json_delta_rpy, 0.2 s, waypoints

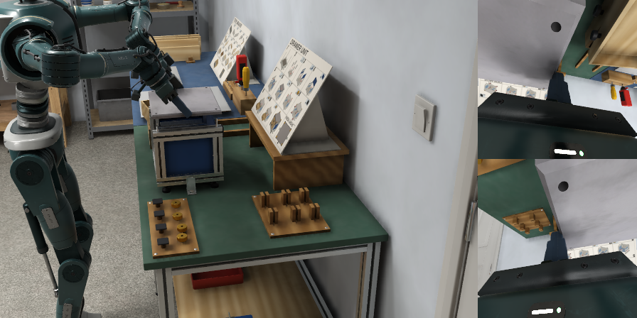R 465 -297 1084, 60 -3 -80, 1 100 -2, 0. L 468 -24 1084, 61 2 -80, -2 100 2, 0. Base. Camera 318 -1897 1641, 17 90 -41, 98 -19 -2

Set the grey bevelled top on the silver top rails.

{"right": {"position": {"x": -2.2, "y": 18.7, "z": -8.1}, "rotation": {"roll": 2.9, "pitch": -0.5, "yaw": 3.0}, "grip": 0.01}, "left": {"position": {"x": -6.2, "y": -16.6, "z": -6.0}, "rotation": {"roll": -3.2, "pitch": -0.2, "yaw": -2.0}, "grip": 0.01}}
